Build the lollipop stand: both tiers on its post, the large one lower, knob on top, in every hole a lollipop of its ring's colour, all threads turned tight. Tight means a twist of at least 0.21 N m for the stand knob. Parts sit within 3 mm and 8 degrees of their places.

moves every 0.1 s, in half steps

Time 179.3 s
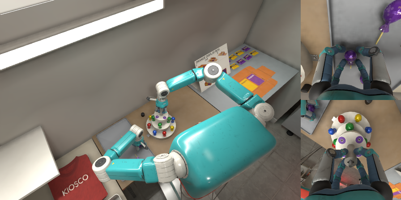C552 R512733410497600499583503556023t500482623i518500623m500519623r482500623e582663422 L471786369499600500497500400037t500526623i526500623m500475623r474500623e438712308

Rm498487494
Rm498487494
Rm498487494
Rm498487494
Rm498487494
R501498498t500507497i491500496m499490496r510500496 Lt500496500i495500500m500503500r504500500
Rt500502499i497500499m499497499r503500499 Lt500495500i494500500m500504500
R501496498t500499500i501500500m500501500r499500500 Lt500495500r505500500
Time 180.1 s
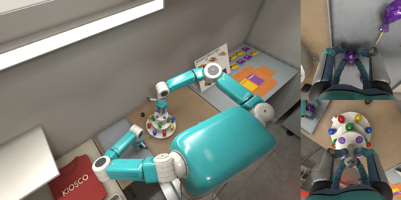C552 R512733410497600499583503556024t500481623i519500623m500519623r481500623e582663422 L471786369499600500497500400031t500522623i522500624m500477623r477500623e438712308

R501492498499500502500t500498500i502500500m500502500r498500500 Lt500495500i494500500m500504500r505500500
R501488498499498504500t500497500i503500500m500503500r497500500 Lt500495500i494500499m500504500r505500500
R501480498499496509500t500496500i504500500m500504500r496500500 Lt500499500i499500499m500504500r505500500
R503470499498494513500t500492500i508500500m500508500r492500500e524478514 Lt500497498i494500497m500504498r504500498
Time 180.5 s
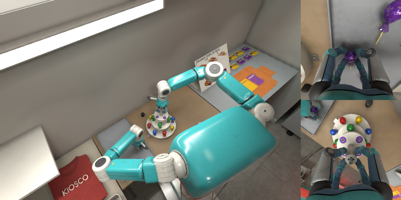C552 R511730410492600498581507558032t500478623i522500623m500523623r477500623e584661423 L471785369499600500497500400027t500520624i520500624m500479623r480500624e438712308

R506462502497490519500e538476523 L500498500t500491496i487500494m500511495r512500494
R509460501495488525500e552478530 Lt500487494i481500491m500516492r517500491
R516460501492484533500i503500500 Lt500490495i485500493m500513494r514500493
R523464506491480542500t500499500 L501494498
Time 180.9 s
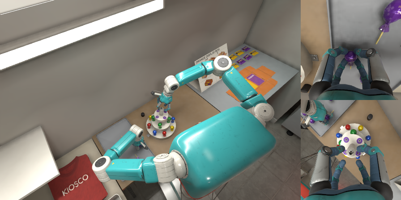C552 R513722411471595492571527566043t500472623i528500623m500528623r472500623e595657430 L471786369499600500497500400025t500518623i519500623m500480622r481500623e438712308

R536482515491476549500 L500484500501496496500
R546502521489474553500 L502470504500492490500t500491496
R555526530486472556500 L505448511500486483500e489470495
R559544535486472556500 L508430517500480476500
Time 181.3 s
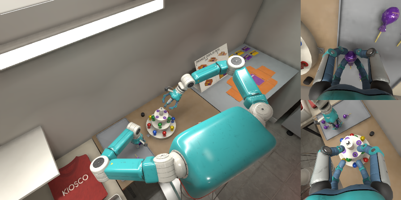C552 R523724416439576476540555573044t500471623i529500623m500529623r471500623e621667442 L472777371509600500505500400025t500519623i519500623m500480622r481500623e437709307

R556552538487474552500 L514420529500478471500
R552554540490476547500 L519416540501478469500
R549556542493476543500 L522418546502478468500
R547558541491476542500 L527422550501478469500
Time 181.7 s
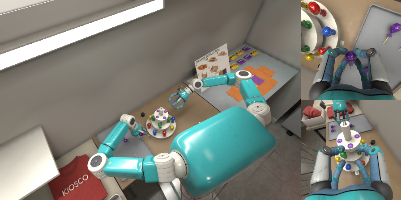C552 R534736426423550460506568573044t500471623i529500623m500529623r471500623e645697443 L477760380531595505522498402025t500519623i519500623m500480622r481500623e435703309

R547560541490476544500 L530426552501480469500
R542554538491478542500 L536422561502478468500
R535546534493480536500 L542416570502476465500
R525534524494484527500 L548414571499476463500
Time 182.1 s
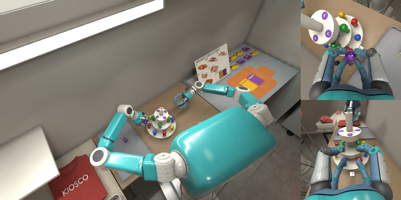C552 R543747434420524445475570567044t500471623i529500623m500529623r471500623e650723432 L486742394553584513537491408025t500519623i519500623m500480622r481500623e436703317

R516522516497490519500 L553416572497474462500t500490495i485500493m500514493r514500493
R510510507498496511500 L559416569498472460500t500489495i484500492m500515493r515500492
R504502501499498504500 L564418565496470459500t500488494i482500491m500516492r517500491
L568424556494466455500t500487494i480500490m500518491r519500491e515510534
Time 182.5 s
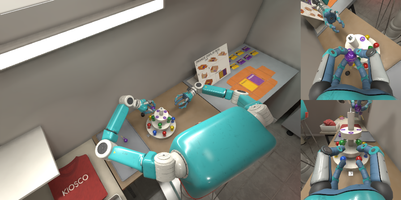C552 R545750436421517442468569565044t500471623i529500623m500529623r471500623e648728430 L499724410572565524551474418024t500518623i519500623m500481622r481500622e440705328

L572432546494464452500e513514521
L569450527491464453500
L563468511490464454500r519500490
R501498498 L549488499490464457500
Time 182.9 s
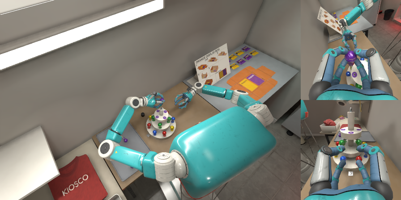C552 R545750436421518442468569565044t500471623i529500623m500529623r471500623e648728430 L514715416581541542558450436024t500518623i518500623m500481622r481500623e442709330

L538504490492466461500
L525516488494472467500
L515520488496478473500
L510518492498486482500
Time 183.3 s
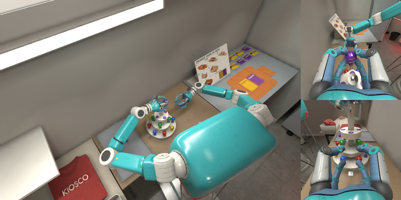C552 R545750436421518442468569565044t500471623i529500623m500529623r471500623e648728430 L518718415579525555556435449024t500518623i518500623m500481622r481500622e443718322

L505514496499490487500
L501508498
L501504498499498497500
hold
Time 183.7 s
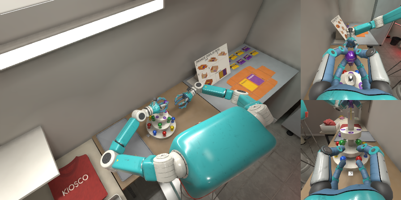C552 R545750436421518442468569565044t500471623i529500623m500529623r471500623e648728430 L519720414578521559554431452024t500518623i518500623m500481622r481500622e444721320

hold
hold
L498502499
L500508500
L500516500499498502500
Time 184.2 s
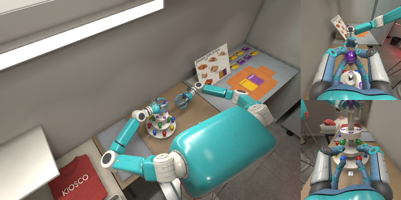C552 R545750436421518442468569565044t500471623i529500623m500529623r471500623e648728430 L519721415578521559554431452024t500518623i518500623m500481622r481500622e444722320

L501524498
L501526498
L501526498
L501522498
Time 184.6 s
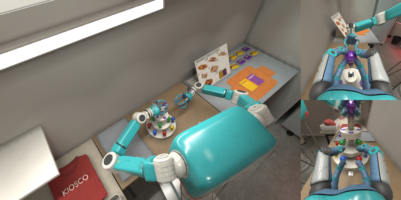C552 R545750436421518442468569565044t500471623i529500623m500529623r471500623e648728430 L519727415577522560555431453024t500518623i518500623m500481622r481500622e446725319

L501516498
L501510498
hold
hold
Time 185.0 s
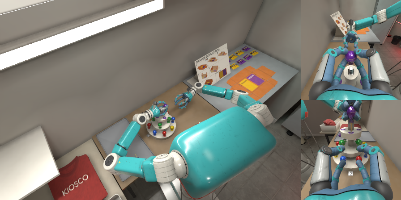C552 R545750436421518442468569565044t500471623i529500623m500529623r471500623e648728430 L519730415577522559555431453024t500518623i518500623m500481622r481500622e447726318

L501498498
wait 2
L501498498
L501500498499500497500
L501504498
L501506498
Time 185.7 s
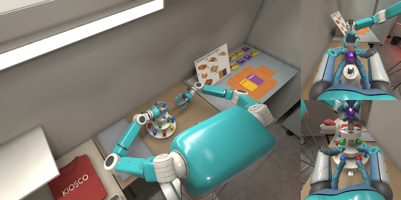C552 R545750436421518442468569565044t500471623i529500623m500529623r471500623e648728430 L519731415578521559554430453024t500518623i518500623m500481622r481500622e447727318

L501508498
L501508498
L501508498
L501508498
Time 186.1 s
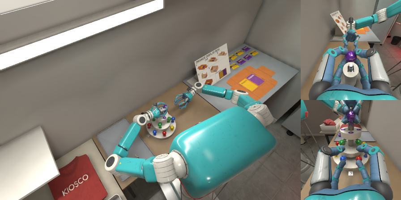C552 R545750436421518442468569565044t500471623i529500623m500529623r471500623e648728430 L519733415578521559554430453024t500518623i518500623m500481622r481500622e448729317

L501508498
L501508498
L501508498
L501508498
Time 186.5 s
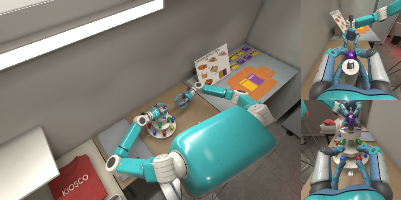C552 R545750436421518442468569565044t500471623i529500623m500529623r471500623e648728430 L519736415578521559554430453024t500518623i518500623m500481622r481500622e449730317

L501506498
L501504498
hold
hold
Lt500490495i485500493m500514493r514500493
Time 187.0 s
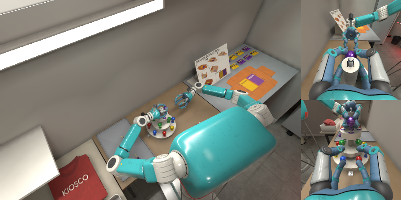C552 R545750436421518442468569565044t500471623i529500623m500529623r471500623e648728430 L519737415578521559554430453024t500518623i519500623m500481622r481500622e450731316

L501496498t500497499i495500498m500505498r505500498
L501494498t500501500i501500500m500499500r499500500
Lt500502500i502500500m500498500r498500500
L501494498t500503500i503500500m500497500r497500500
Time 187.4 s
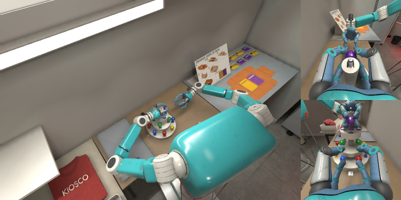C552 R545750436421518442468569565044t500471623i529500623m500529623r471500623e648728430 L519737414578521559554430453028t500521623i521500623m500479623r479500623e449731316

L501492498t500504500i504500500m500496500r496500500
L500490500t500512500i513500500m500488500r488500500
L500488500t500512500i513500500m500487500r488500500
L501484498t500510500m500490500
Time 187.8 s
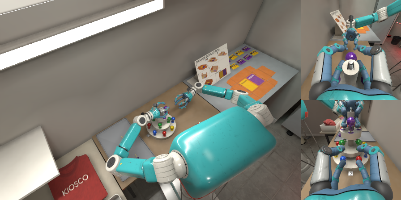C552 R545750436421518442468569565044t500471623i529500623m500529623r471500623e648728430 L519735415578521559554430453050t500532623i531500623m500468623r469500623e449730317

L499480497
L499472497501502503500
L499462497502504504500
L499450494500506507500
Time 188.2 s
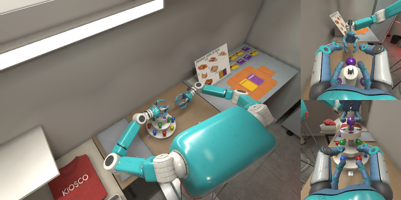C552 R545750436421518442468569565044t500471623i529500623m500529623r471500623e648728430 L519729414578522558555431452056t500535623i535500623m500465623r466500623e447727318

L495438489499510512500
L482428476502518523500
L467426463502528533500
L450446452502534540500
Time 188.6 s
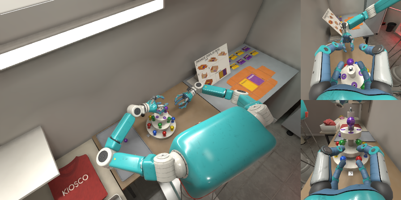C552 R545750436421518442468569565044t500471623i529500623m500529623r471500623e648728430 L513714408581538545559443442056t500535623i535500623m500465623r466500623e441713321

L435472446501538544500
L420498446502542547500
L409518448502542547500
L404538452503540546500
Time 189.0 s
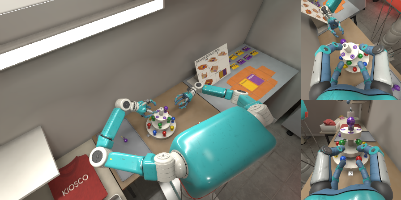C552 R545750436421518442468569565044t500471623i529500623m500529623r471500623e648728430 L495716396573564522554465424056t500535623i535500623m500465623r466500623e436701318

L402548456503538543500e490472479
L404558459502534540500e491476477
L406564463505532539500
L409570467503532538500
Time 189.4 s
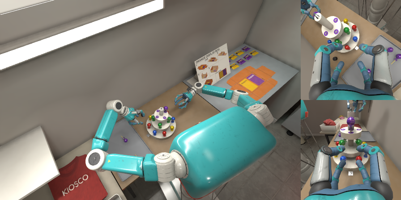C552 R545750436421518442468569565044t500471623i529500623m500529623r471500623e648728430 L473730387555583508541482411056t500535623i535500623m500465623r466500623e434697313

L412574469503532538500
L417580473505532539500
L422584476506530538500
L430590479505532539500
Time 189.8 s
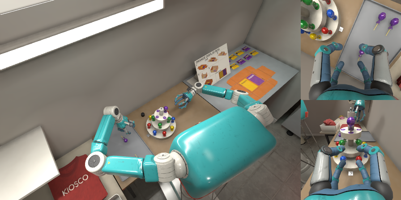C552 R545750436421518442468569565044t500471623i529500623m500529623r471500623e648728430 L454749382530595500522493403056t500535623i535500623m500465623r466500623e434698310

L440594481505534542500
L460586488504530537500
L478570493504524529500
L491548496504518522500
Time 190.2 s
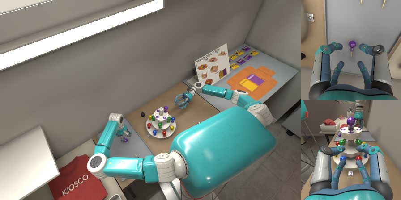C552 R545750436421518442468569565044t500471623i529500623m500529623r471500623e648728430 L446767379505600499502499400056t500535623i535500623m500465623r466500623e435703308

L497528498502510516500
L501514498500504507500
L501506498501502503500
hold
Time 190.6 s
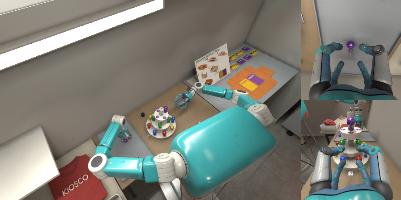C552 R545750436421518442468569565044t500471623i529500623m500529623r471500623e648728430 L445771379500600500498500400056t500535623i535500623m500465623r466500623e436705309

hold
hold
L501502498t500495500i495500500m500504501r504500501
L501508498
L501516498t500495500i495500500m500504500r505500500
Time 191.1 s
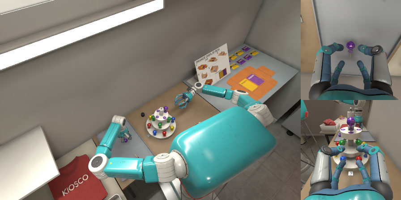C552 R545750436421518442468569565044t500471623i529500623m500529623r471500623e648728430 L446772379500600500498500400049t500531623i531500623m500468623r468500624e436705309

L501524498i497500499r503500499
L501540498t500494498i491500497m500509497r509500497
L502552497t500498499i497500499m500503499r503500499
L502546497t500495498i493500498m500507498r508500498
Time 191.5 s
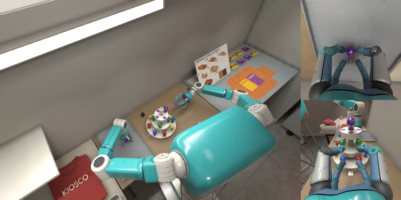C552 R545750436421518442468569565044t500471623i529500623m500529623r471500623e648728430 L446781379500600500498500400039t500526622i526500622m500473622r474500622e437710309

L501530498t500502501i503500501m500498501r497500501
L501516498
L501506498i504500502m500497502
hold
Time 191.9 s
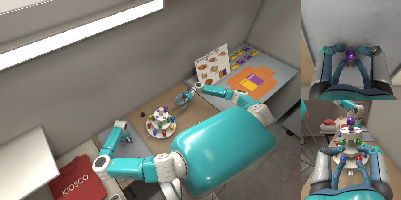C552 R545750436421518442468569565044t500471623i529500623m500529623r471500623e648728430 L446786379500600500499500400043t500528623i528500623m500472623r472500623e438712310

hold
Lt500501500
hold
Lt500496500i495500500m500505500r503500501
Lm500506500r504500501
Lt500495500i495500500r504500500
Lt500495500i494500500m500506500r506500500
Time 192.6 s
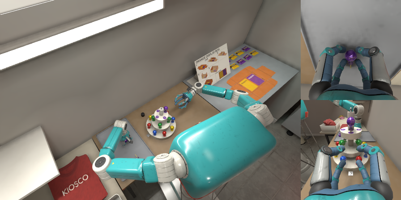C552 R545750436421518442468569565044t500471623i529500623m500529623r471500623e648728430 L446785379500600500499500400034t500524623i524500623m500476623r475500623e438712310

Lt500495500i495500500m500506500r506500500
Lt500495500i494500500m500506500
Lt500495500i494500500m500506500r506500500
Lt500501500i499500500m500501500r506500500
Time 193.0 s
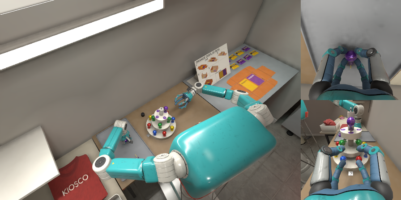C552 R545750436421518442468569565044t500471623i529500623m500529623r471500623e648728430 L446785379500600500499500400026t500520624i520500624m500480624r480500624e438712310

Lt500498499i496500498m500504498r503500499
Lt500493497i489500495m500512495r509500496
Lt500487494i482500491m500518491r516500491
Lt500489495i484500492m500516492r515500492
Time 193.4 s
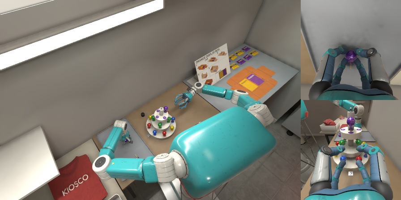C552 R545750436421518442468569565044t500471623i529500623m500529623r471500623e648728430 L446785379500600500499500400024t500520623i519500623m500482624r481500623e438712310

L501496498i484500493r514500493
L500488500498498496500m500515493
L502478501496496492500
L505464503493494486500
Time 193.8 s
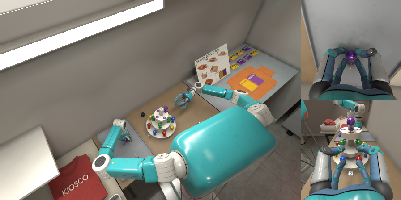C552 R545750436421518442468569565044t500471623i529500623m500529623r471500623e648728430 L446783379504600497500497400024t500520623i519500623m500482623r481500623e438711310

L512452508491490482500
L522440515490486476500
L533434520487484472500e499482531
L543432526489484471500
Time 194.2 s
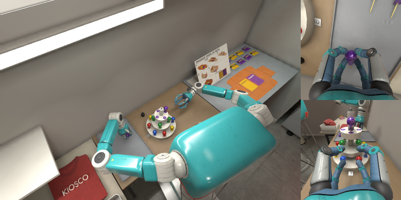C552 R545750436421518442468569565044t500471623i529500623m500529623r471500623e648728430 L451772382521597491508490401024t500520623i519500623m500482623r481500623e437708315

L549432531489482471500
L555434537489482471500
L561436539490484469500
L564438541488486468500
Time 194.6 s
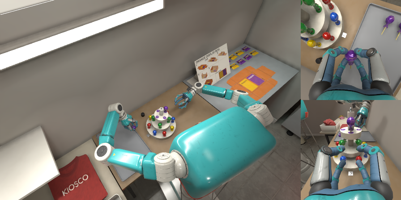C552 R545750436421518442468569565044t500471623i529500623m500529623r471500623e648728430 L465756391546588487518477404024t500520623i519500623m500482623r481500623e439707324

L567438543487486469500
L569440544487486469500
L571444545487488469500
L569446544487488469500
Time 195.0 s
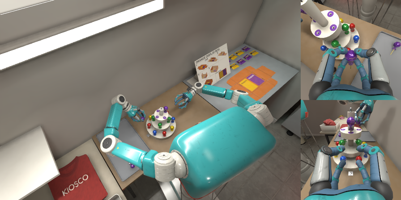C552 R545750436421518442468569565044t500471623i529500623m500529623r471500623e648728430 L479745400564575485520464409024t500520623i519500623m500482623r481500623e444708336

L569448544487488469500
L567456540485490468500
L565460539485490468500
L557466536484490470500e534506540
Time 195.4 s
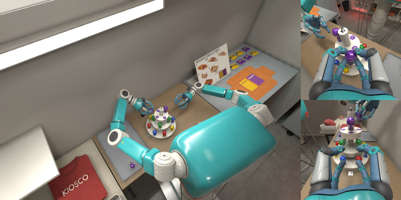C552 R545750436421518442468569565044t500471623i529500623m500529623r471500623e648728430 L494734409581556483517450415024t500520623i519500623m500482623r481500623e452710346

L551470532484490470500e531508533
L545480526482490469500e531516526
L537488520483490472500
L523494513487490477500
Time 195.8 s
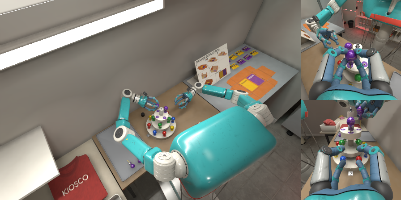C552 R545750436421518442468569565044t500471623i529500623m500529623r471500623e648728430 L504729416594531484509435425024t500520623i519500623m500482623r481500623e458713352

L513500506490492479500
L506502502493494486500
L503500499496496492500
Li484501492m501515493r514501493
